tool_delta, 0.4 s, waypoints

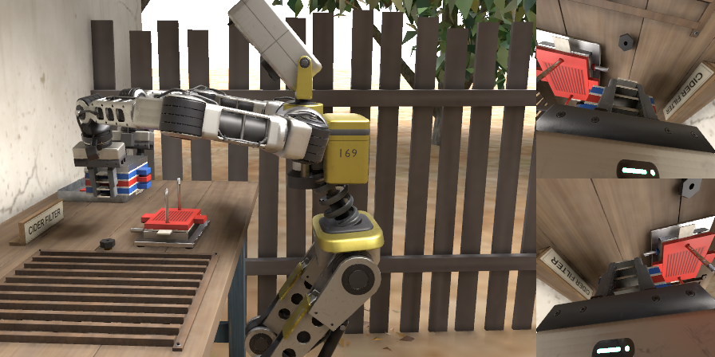R -374 325 1543, -3 98 -20, 99 1 -11, 31. L -394 326 1359, 2 98 21, -99 -1 11, 31. Base. Camera 461, 0 21 98, 100 0 0

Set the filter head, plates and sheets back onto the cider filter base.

R488630469499499499469 L499370467501500499469 B500500500
